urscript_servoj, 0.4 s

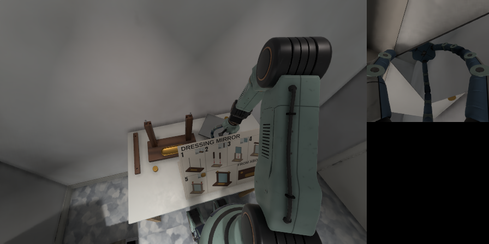R joints 24 38 114 17 17 -35, 400 -190 35, 8 -1 -100, 99 -9 8, 140, tips 0 -78 146, 68 39 147, -68 39 146. Torso joints 258. Base. Camera 44 189 758, 58 -18 -80, -30 -96 0
servoj([0.4244, 0.6617, 1.9823, 0.3049, 0.2986, -0.6121])
rq_move(3)
set_thumb([0.000, -0.078, 0.146])
set_index([0.068, 0.039, 0.147])
set_middle([-0.068, 0.039, 0.146])
set_torso([0.258])
set_base([0.000, 0.000, 0.0000])

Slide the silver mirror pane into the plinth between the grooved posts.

servoj([0.4374, 0.6816, 1.9445, 0.2953, 0.3273, -0.7580])
rq_move(30)
set_thumb([0.000, -0.074, 0.148])
set_index([0.064, 0.035, 0.148])
set_middle([-0.063, 0.037, 0.148])
